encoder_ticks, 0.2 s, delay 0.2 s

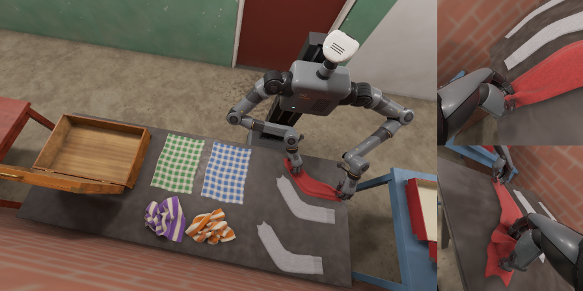R joints 18 40 -73 130 -4 -69 54, 362 25 779, 4 3 -100, 83 55 5, 57, tips 17 10 123, 27 83 125, 6 84 125, -16 83 121. L joints -1 75 -37 125 17 -47 66, 480 300 778, 3 0 -100, -100 -1 -3, 13, tips 18 -39 120, 25 -66 123, 6 -71 123, -15 -69 121. Torso joints 616. Base. Camera 830 -405 1999, -39 -4 -92, -16 99 3
2251,2504,1220,3530,2007,1265,2667,57,17,10,123,27,83,125,6,84,125,-16,83,121,2031,2903,1632,3467,2236,1508,2805,13,18,-39,120,25,-66,123,6,-71,123,-15,-69,121,616,0,0,2048

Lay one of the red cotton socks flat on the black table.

2252,2518,1211,3539,2001,1268,2677,57,17,10,124,27,84,125,6,83,125,-16,83,121,2032,2903,1632,3466,2238,1508,2804,20,17,-32,123,25,-68,123,6,-70,124,-14,-65,121,616,0,0,2048
